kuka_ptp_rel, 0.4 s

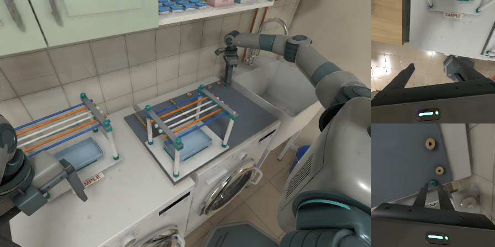R joints 88 61 -101 59 -89 84 -45, 615 -669 59, -9 -8 -99, 67 -74 0, 32. L joints 116 67 -103 107 -77 98 -141, 532 434 265, 0 0 -100, 0 -100 0, 128. Torso joints 727. Base. Camera 232 421 736, 37 -61 -70, -81 -58 7

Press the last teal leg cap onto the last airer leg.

R: PTP_REL {A1 0.08, A2 -0.04, A3 0.01, A4 0.25, A5 -0.04, A6 0.09, A7 0.29}
